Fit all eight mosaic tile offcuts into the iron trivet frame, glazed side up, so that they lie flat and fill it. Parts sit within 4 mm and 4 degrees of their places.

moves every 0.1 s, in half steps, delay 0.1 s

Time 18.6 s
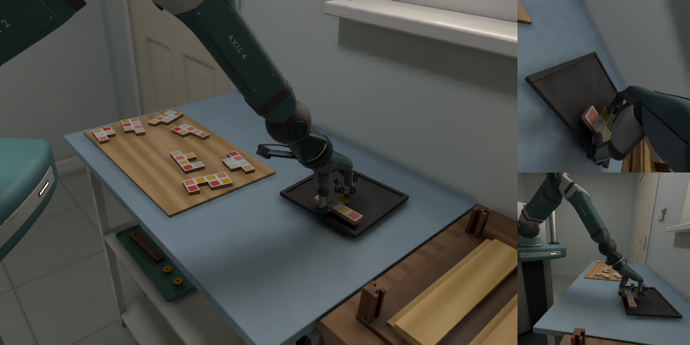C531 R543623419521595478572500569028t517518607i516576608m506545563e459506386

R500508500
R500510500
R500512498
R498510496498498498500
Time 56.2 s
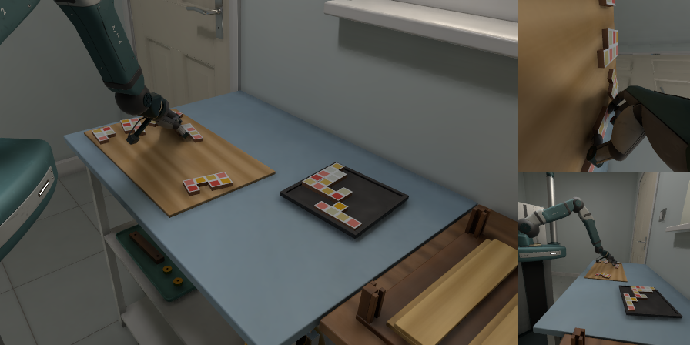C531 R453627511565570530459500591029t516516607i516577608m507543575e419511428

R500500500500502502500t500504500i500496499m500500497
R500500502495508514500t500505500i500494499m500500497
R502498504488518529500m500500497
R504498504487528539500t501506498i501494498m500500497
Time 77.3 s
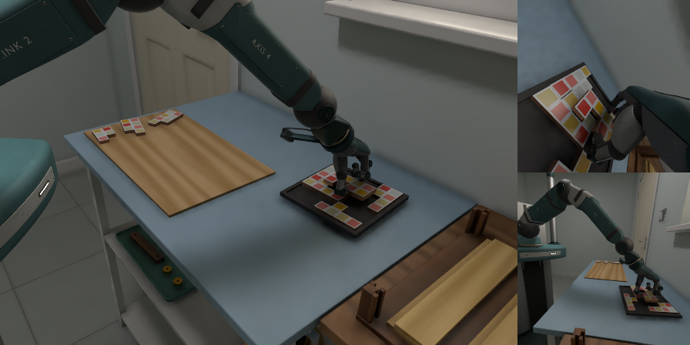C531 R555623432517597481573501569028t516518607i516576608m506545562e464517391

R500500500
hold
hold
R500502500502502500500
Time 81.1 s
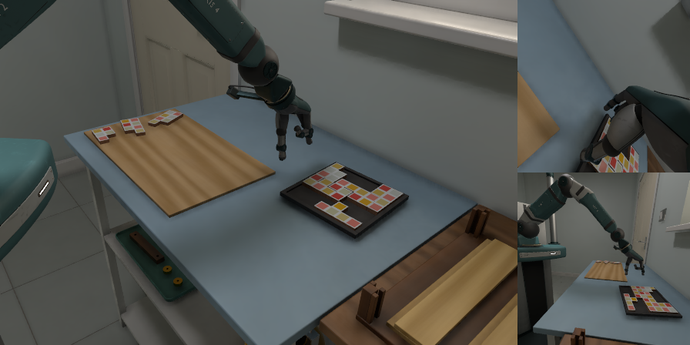C531 R519610463511599491564499576057t516498624i515596625m506544574e444500402

R403496586507492509500
R403498586507492507500
R403498584507490507500
R403500584505490508500
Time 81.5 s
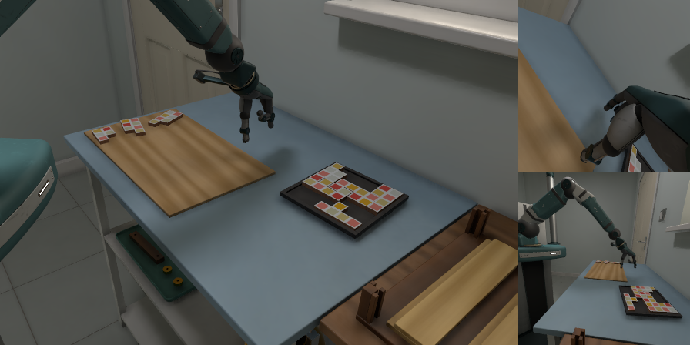C531 R498609481506600496559500581057t515498624i515596625m506544574e436499408

R403502586505490510500
R403504586507492509500
R401506584507492507500
R401506584507490507500
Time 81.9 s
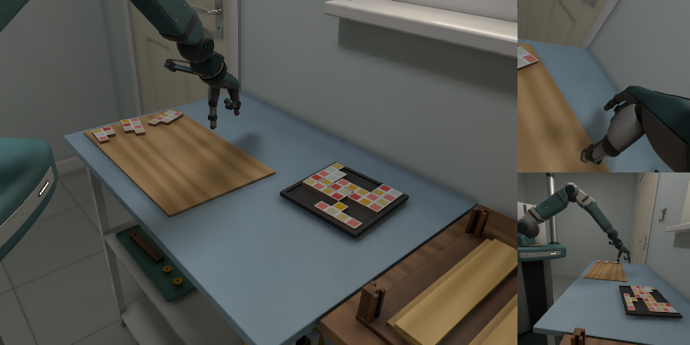C531 R477610499500600500553500585057t515498624i515596625m506544574e428501416

R402510582505492508500
R404514582505492510500
R402522582505492508500
R408528578507494507500
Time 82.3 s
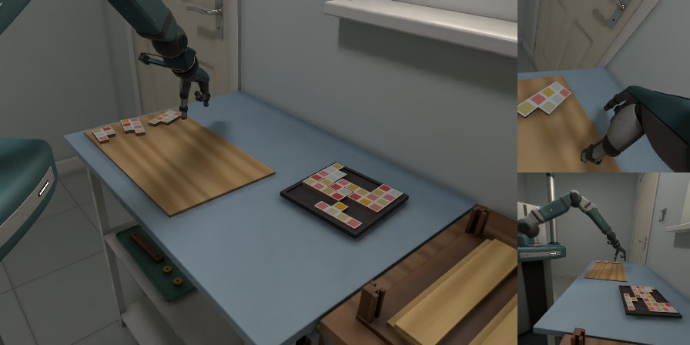C531 R458612515494600503548500588057t515498624i515596625m506544574e423506423

R429534560504496506500
R451534540504498504500
R476522520
R491506507502500500500
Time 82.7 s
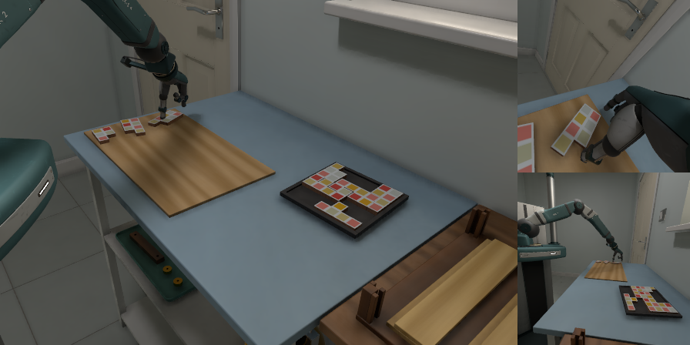C531 R442620529489599505545500589057t515498624i515596625m506544574e417515431

R496500500500500500500
hold
R500502500
R500506500
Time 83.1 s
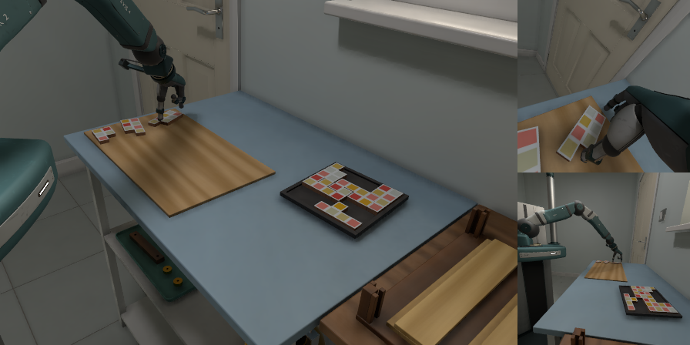C531 R441620529489599506545500589057t515498624i515596625m506544574e417515431

R500512498
R500518498
R500518500
R500510500
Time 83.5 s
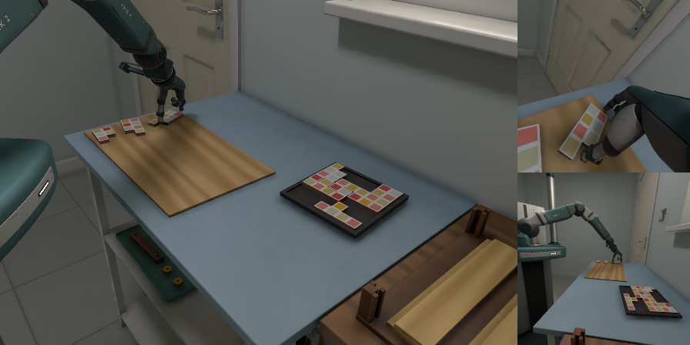C531 R441623529489599506545500589057t515498624i515596625m506544574e417517432

hold
hold
hold
R502502500t500506500i500494499
R502504498
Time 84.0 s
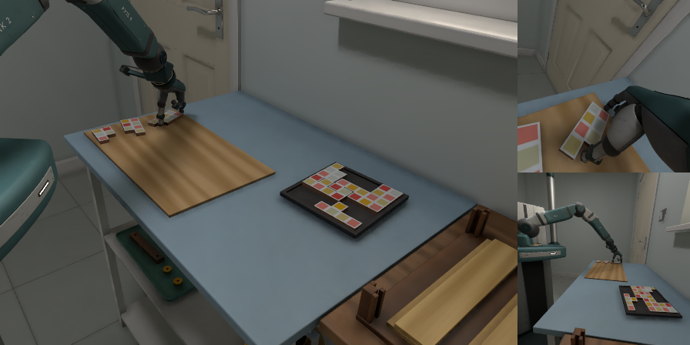C531 R441624529489599506545500589057t515498624i515595625m506544574e417518433

Rt500505499i500493496
Rt500505495i500497498
Rt500505497i500498501
R500500500t500506501i500495502m500500499
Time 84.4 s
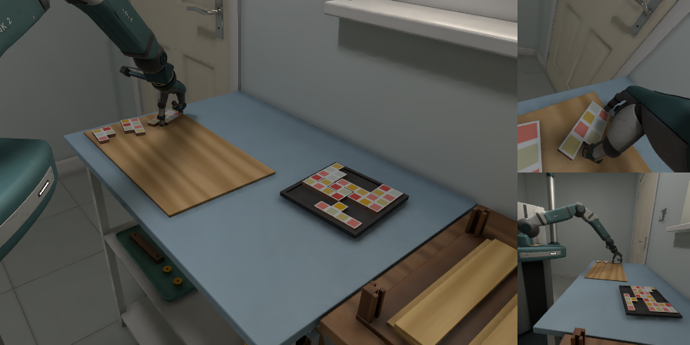C531 R442625529489599506545500589048t515504622i515590622m506544574e417518433

Rt500508504i500488502m500500497
R500500500500502502500t501509503i501487500
R500500496505514510500t501511501m500500497
R501502492511528517500m500500497
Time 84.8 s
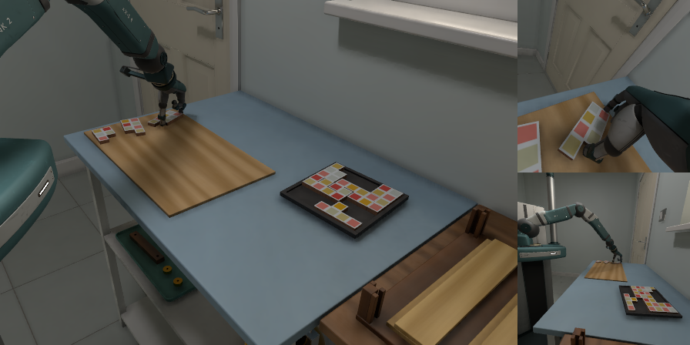C531 R442625529488599506545500589047t515504624i515588624m506544571e417518433

R503502490518536525500m500500497
R501504488524542528500m500500497
R501506488529542530500
R501506488532540527500m500500497
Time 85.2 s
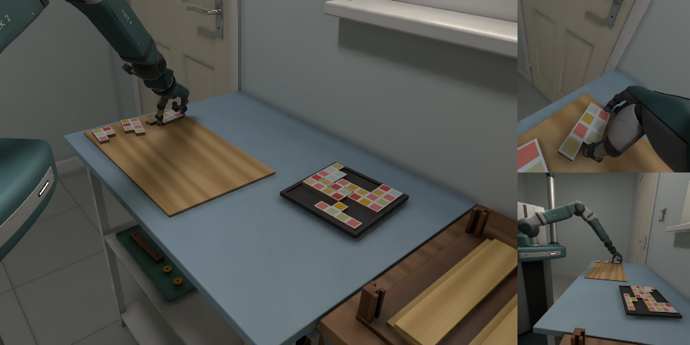C531 R441625528475594522567500575047t515504624i516588624m506544568e418515431

R501506488532534525500
R501506490528526520500
R502504494517514511500t500511500m500500497
R502504498506506503500
